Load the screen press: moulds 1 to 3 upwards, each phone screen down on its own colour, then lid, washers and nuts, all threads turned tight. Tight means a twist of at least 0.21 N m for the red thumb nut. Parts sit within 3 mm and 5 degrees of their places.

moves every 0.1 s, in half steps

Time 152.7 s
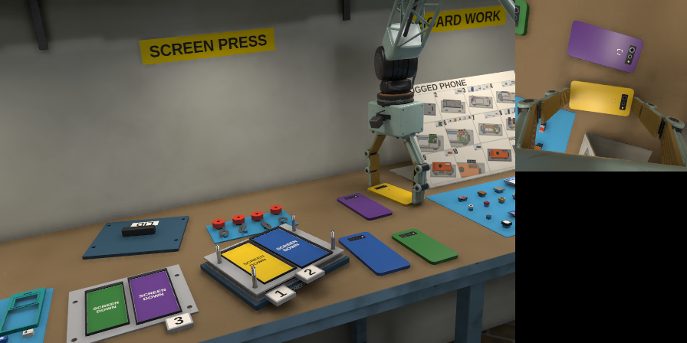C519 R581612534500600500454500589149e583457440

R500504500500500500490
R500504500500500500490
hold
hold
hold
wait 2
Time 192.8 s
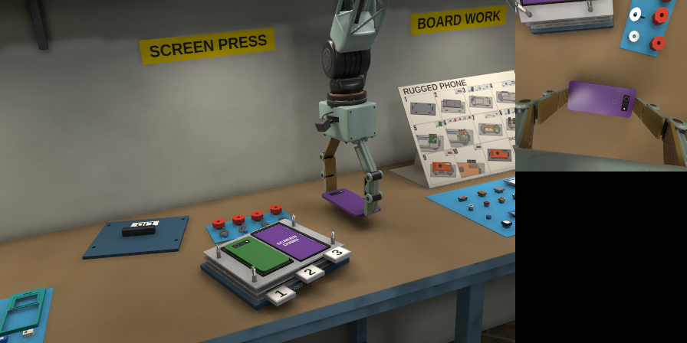C519 R543604505501600501459499591155e561437420

R428462417496488501500
R426464415496488501500
R426466415494488500500
R426468415496488501500
R425476414496488501500
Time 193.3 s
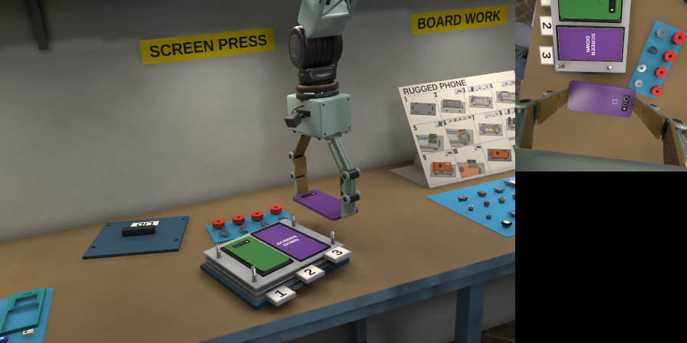C519 R524595483501600501449499586155e551426404

R424484412496488501500
R425494417496490501500
R434508425496490501500
R446518438496492501500
R466524460
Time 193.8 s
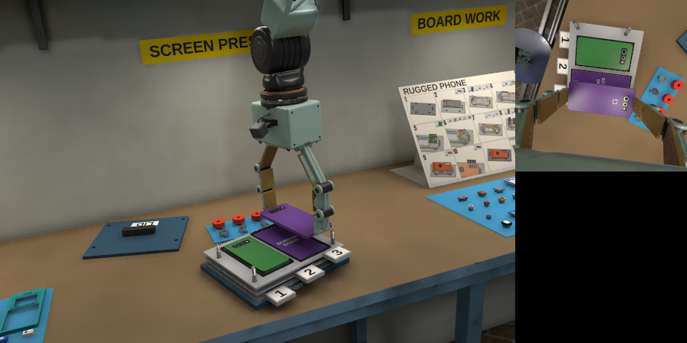C519 R507594463501600501442500581155e541421394

R482526479497498503500
R493518493
R499510499
hold
hold
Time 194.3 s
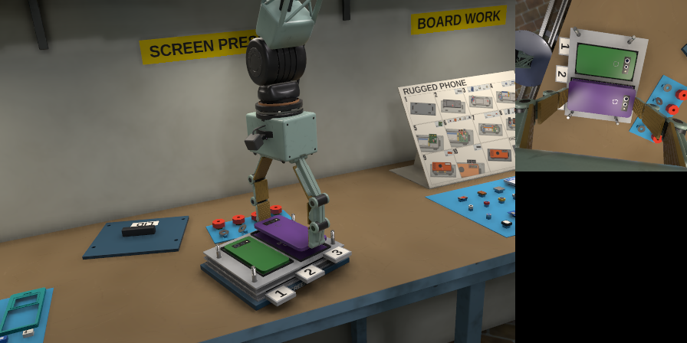C519 R504599461500600500441500581155e540423395

hold
hold
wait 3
R503506503493496504500
R504512507486494508500
R507518510482494510500
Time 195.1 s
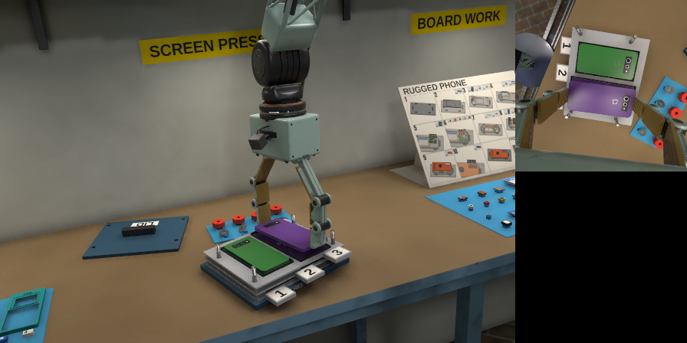C519 R505600461497600494439503579155e540424398

R506518508484496510500
R506518503
R503524500
R501522496
hold
